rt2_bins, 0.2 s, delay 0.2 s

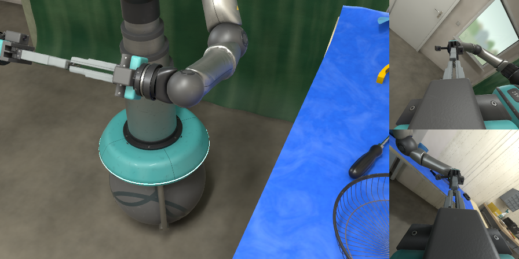R 419 43 207, -1 100 0, 77 1 63, 6. L 417 72 209, 1 -100 -1, -62 -1 79, 6. Camera 1119 605 823, -68 -28 -68, -36 93 -2

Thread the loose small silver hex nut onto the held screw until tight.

0 128 129 127 128 217 128 255 128 128 128 128 41 128 254
